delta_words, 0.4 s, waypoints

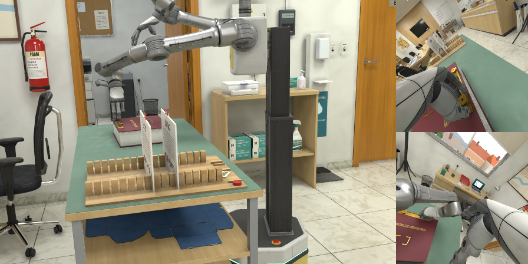R -261 50 2167, 0 100 0, -100 0 4, 104, tips 9 -10 133, 25 112 135, 7 113 135, -11 113 131. L -416 385 2040, 0 100 0, -29 0 96, 30, tips 15 -27 134, 26 -74 135, 7 -74 135, -11 -43 71. Base. Camera 1333, -1 23 97, 100 3 0

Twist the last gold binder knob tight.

R right 0 tipaway 0 L right 2 ccw 6 close 26t502492500i500510500m500509500r500500499 B500500500
